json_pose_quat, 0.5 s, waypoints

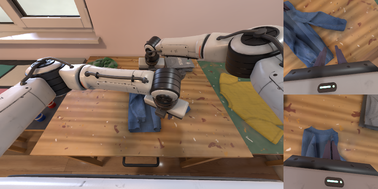R 660 -41 858, 34 0 -94, 0 -100 0, 4. L 370 -98 896, 24 -18 -95, -49 -87 5, 36. Base. Camera 146 1 1304, 63 1 -77, 1 -100 0
{"right": {"position": [0.660, -0.041, 0.858], "rotation": [0.001, -0.985, -0.001, -0.174], "gripper": 0.004}, "left": {"position": [0.370, -0.098, 0.896], "rotation": [0.060, 0.957, -0.245, 0.141], "gripper": 0.036}, "base": [0.000, 0.000, 0.000]}

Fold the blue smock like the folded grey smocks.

{"right": {"position": [0.661, -0.043, 0.857], "gripper": 0.001}, "left": {"position": [0.389, -0.129, 0.900], "rotation": [0.098, 0.897, -0.369, 0.222]}}
